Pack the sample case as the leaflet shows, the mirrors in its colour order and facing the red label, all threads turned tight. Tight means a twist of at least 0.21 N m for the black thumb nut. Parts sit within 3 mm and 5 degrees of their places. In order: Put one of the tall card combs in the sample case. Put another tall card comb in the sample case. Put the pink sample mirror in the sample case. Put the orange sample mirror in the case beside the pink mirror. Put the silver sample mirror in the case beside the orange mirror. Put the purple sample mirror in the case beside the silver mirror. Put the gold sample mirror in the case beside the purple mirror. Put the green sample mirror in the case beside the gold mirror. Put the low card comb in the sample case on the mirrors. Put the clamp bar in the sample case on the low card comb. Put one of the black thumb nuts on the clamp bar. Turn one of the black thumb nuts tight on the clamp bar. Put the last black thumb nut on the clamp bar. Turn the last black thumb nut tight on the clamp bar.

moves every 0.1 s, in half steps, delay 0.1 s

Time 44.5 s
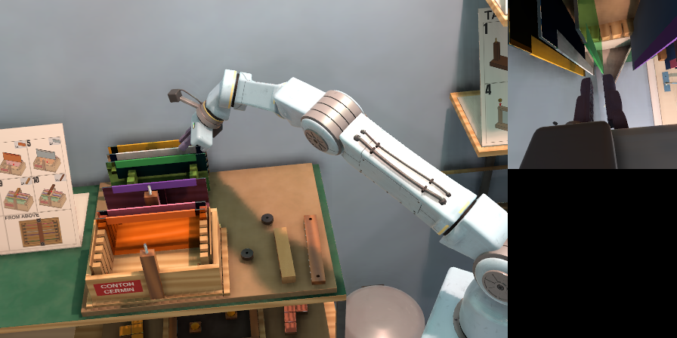C541 R443764573431572501504505400013e528707510

hold
hold
R491504515501500502500
R483508530502500503500
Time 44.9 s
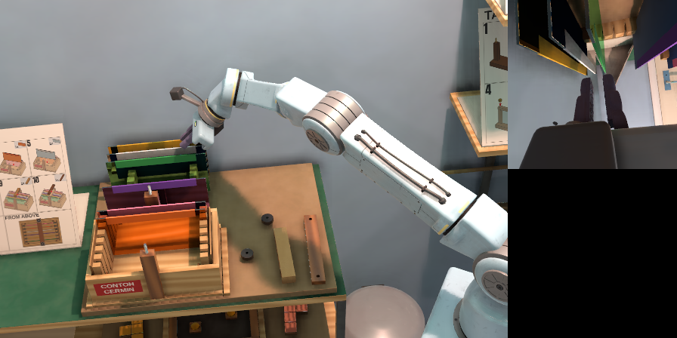C541 R443763575430571502503506400013e528709511

R483524532500500504500
R484534523
R490542511
R496546500
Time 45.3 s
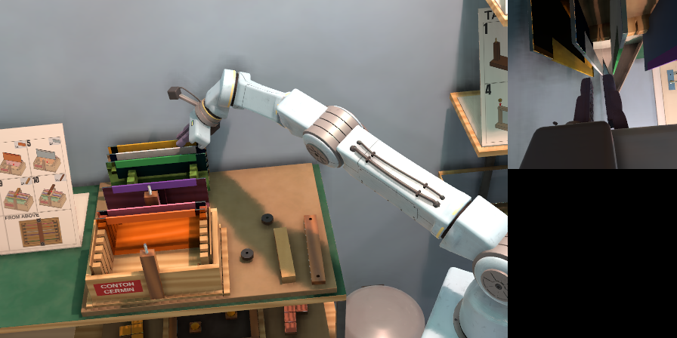C541 R440771580428570502503506400013e528724516

R500538496498498501500
R498530494
R501516497497498499500
R501504497
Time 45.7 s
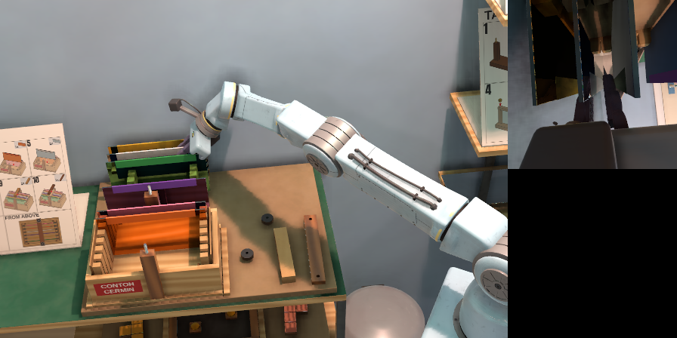C541 R440777579428570500504505400013e528728517

hold
R500500500501500502487
hold
R500498500500500500500
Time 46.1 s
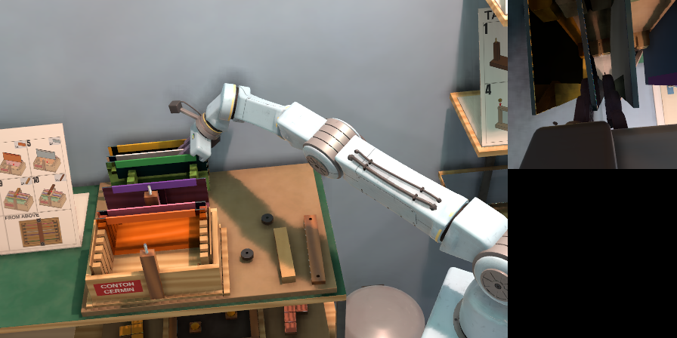C541 R440777579428569500505504400005e528728517

hold
hold
hold
hold
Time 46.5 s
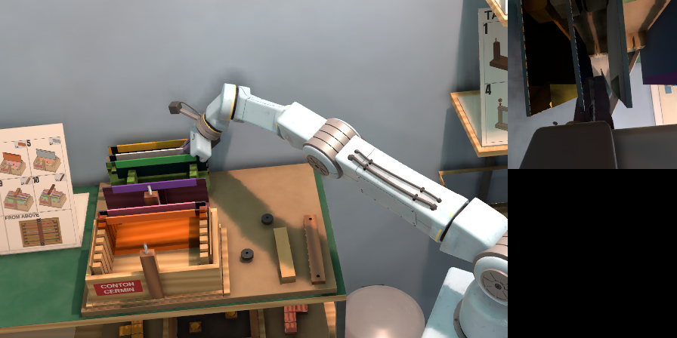C541 R440777578428570498506503400002e528729517

hold
R507488510
R513478509
R519464504503502501500
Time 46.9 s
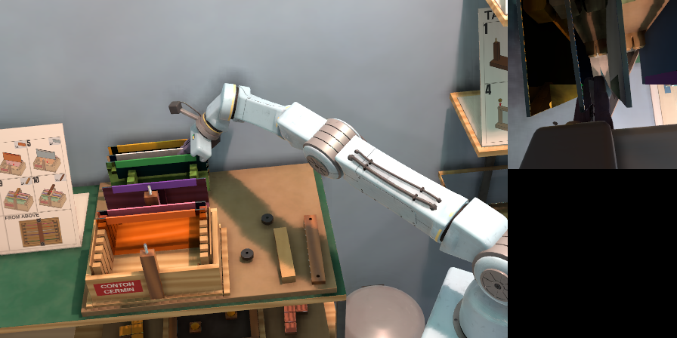C541 R440776578428570497506502400002e528725517

R521456499501502502500
R515438497
R509418496501500502500
R509406496
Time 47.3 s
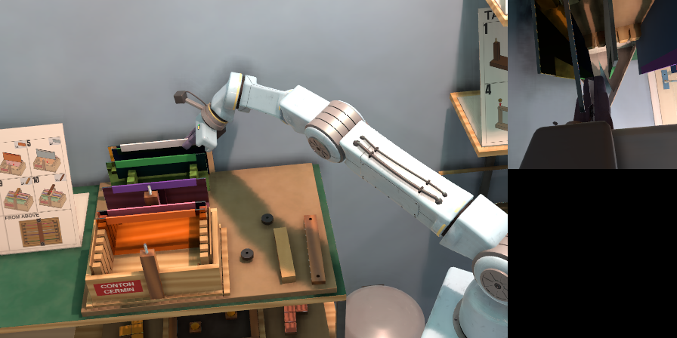C541 R444765578428570498505503400002e530712515

R513400499
R516396495
R515400483498500501500
R510422453
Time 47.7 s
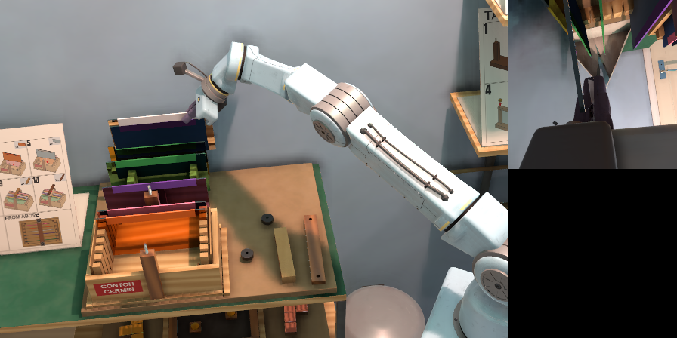C541 R447744576428570498506503400002e533699512

R503446424e502404430
R497470404
R493486397498500501500
R492494396
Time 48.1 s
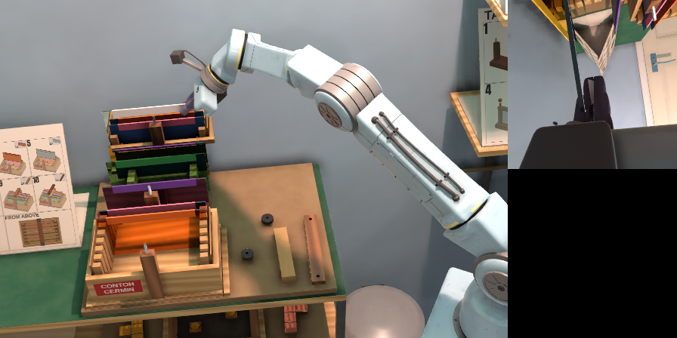C541 R447734559428569497506502400002e533680495

R490496397
R491496394
R491498394497500499500
R491502398
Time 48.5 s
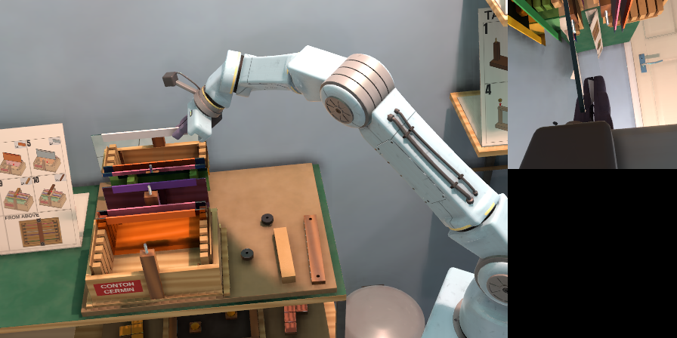C541 R445733536428569497506501400002e535668481

R491510401
R493536416
R495562441
R497564473
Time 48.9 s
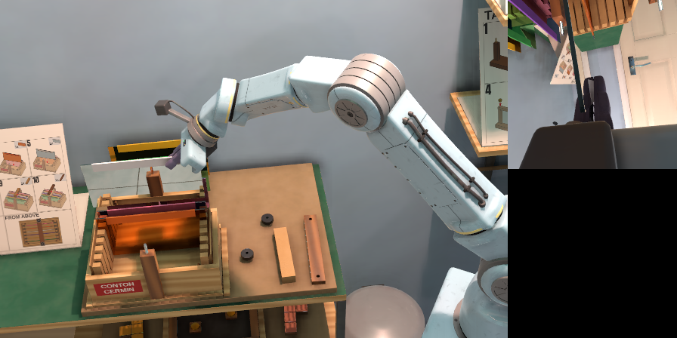C541 R444739517428570496506501400002e536665473

R499548491498500501500
R502524499
R501506502
hold
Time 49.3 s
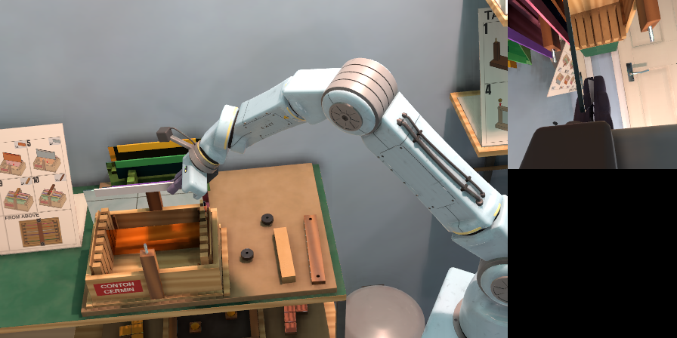C541 R444748515428570496506500400002e534667475

hold
R499510498
R499522498
R498530501
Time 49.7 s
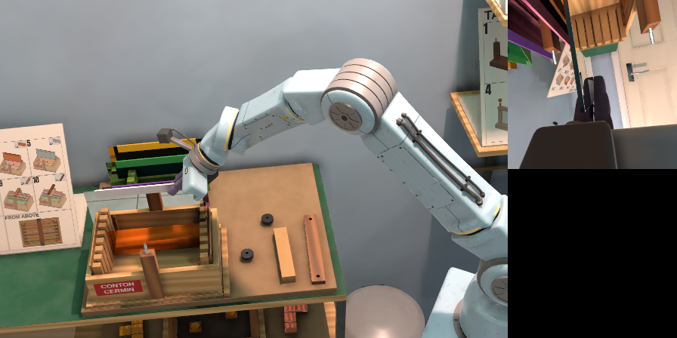C541 R443750514428570496506500400002e533668476

R500532500
R501542502
R500552500
R500562500
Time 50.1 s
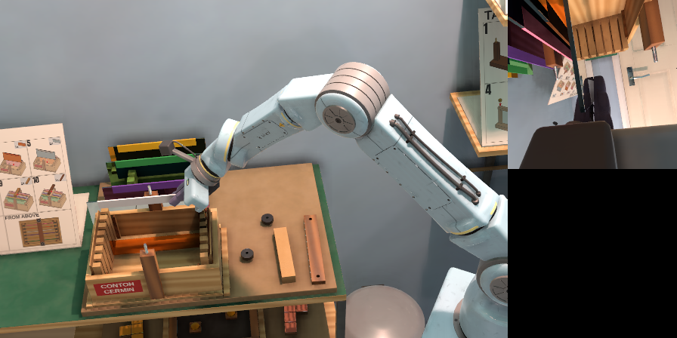C541 R443761515428570496506500400002e531672479

R500562500
R500556500
R500546500
R502534499
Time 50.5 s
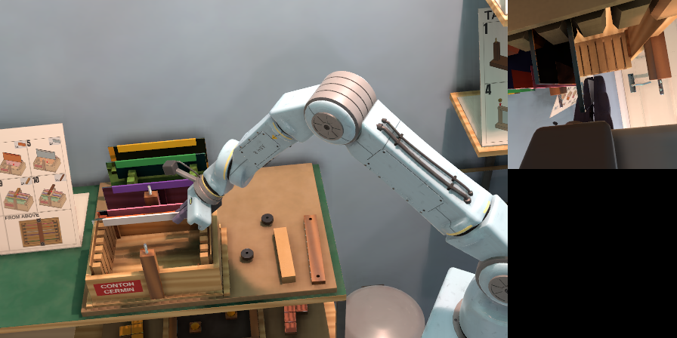C541 R443772515428570496506500400002e527679483

R502522499
R500510500
hold
hold
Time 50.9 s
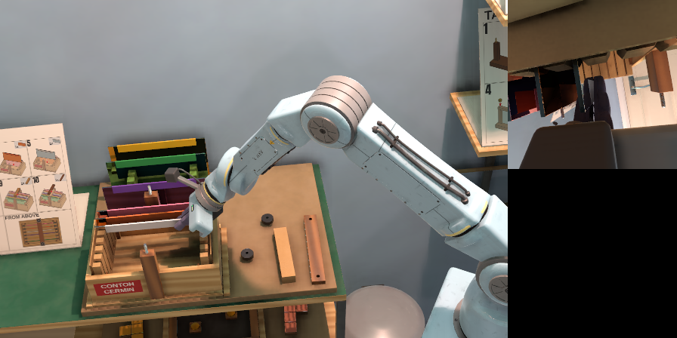C541 R443775514428570496506500400002e526680484

R500504500500500500510
R500504500500500500507
hold
hold
R500490500
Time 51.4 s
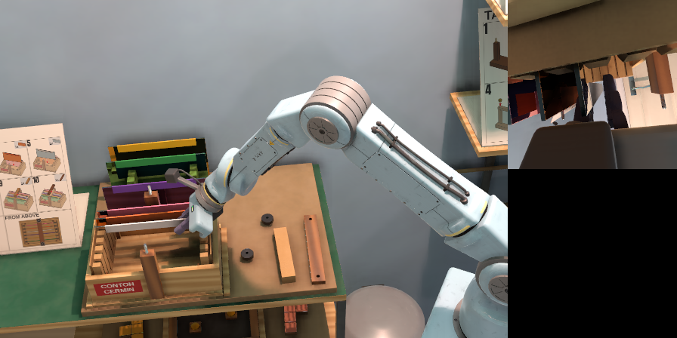C541 R443775515428570496506500400013e526681484

R499472503
R496458512501500497500e504482481
R490452525502500489500e488490460
R483458540505500478500e473508455
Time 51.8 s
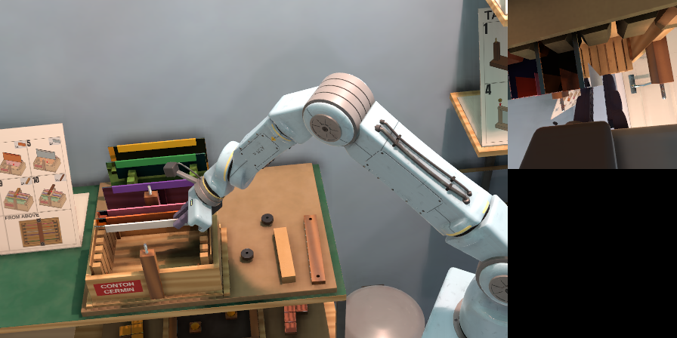C541 R443769516429571496506500400013e526678479

R477476560506502472500e461538473
R471494573506502472500e455564496
R471502573505502475500
R472500568506502477500
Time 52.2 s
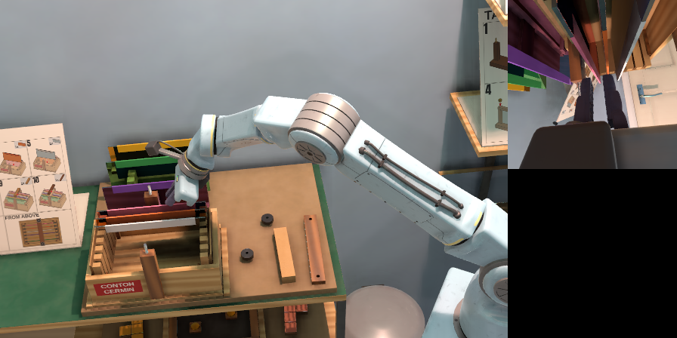C541 R438764530445583500505503400013e517689477

R477500560506502480500
R481502548505502482500
R487500535504502488500
R494498516
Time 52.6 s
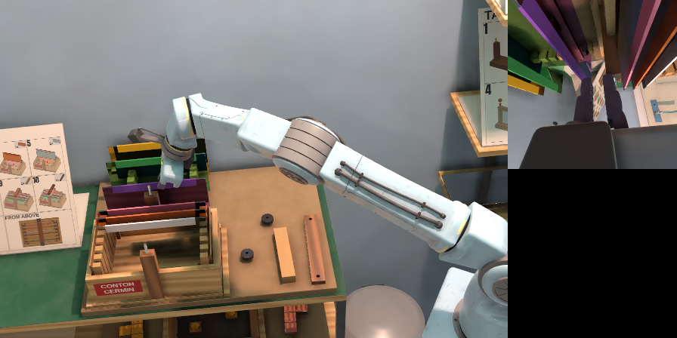C541 R433765542458591504504506400013e512704484

R499500506
R500498500500500500500
hold
hold
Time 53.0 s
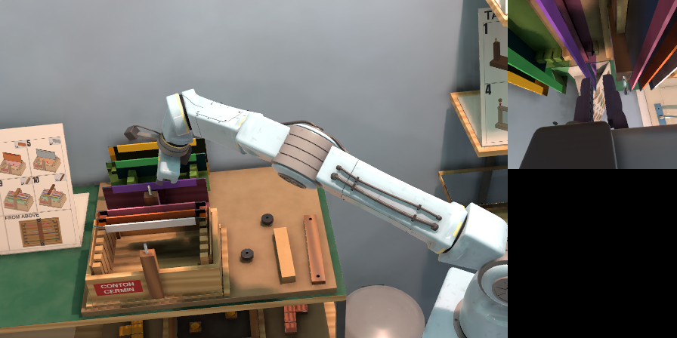C541 R433764543459591504504506400013e512705485

R494504516
R487510532
R488524534
R491534523
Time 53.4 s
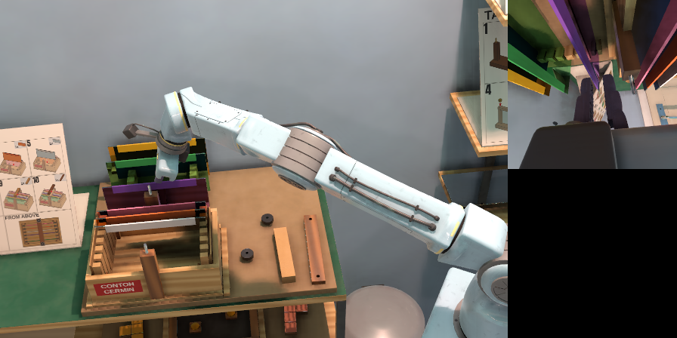C541 R431766547459591504504506400013e513714492

R495542510
R497546502
R500536496498498501500
R500528493497498499500
